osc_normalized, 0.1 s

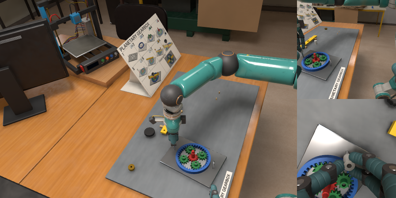R 590 -111 819, 3 -4 -100, 15 -99 5, 4, tips 0 -10 145, 12 11 147, -12 10 147. L 374 170 958, -4 -96 -26, -100 5 -5, 126, tips 0 75 145, 12 -74 147, -12 -74 147. Base. Camera 474 504 1575, 22 -73 -65, -97 -20 -12

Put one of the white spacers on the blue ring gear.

[0.000, -0.002, -0.013, 0.000, 0.000, 0.000, 1.00, 0.000, 0.000, 0.000, 0.000, 0.000, 0.000, 0.000, 0.000, 0.000, 0.000, 0.000, 0.000, 0.000, 0.000, 0.000, -1.00, 0.000, 0.000, 0.000, 0.000, 0.000, 0.000, 0.000, 0.000, 0.000, 0.000, 0.000, 0.000]
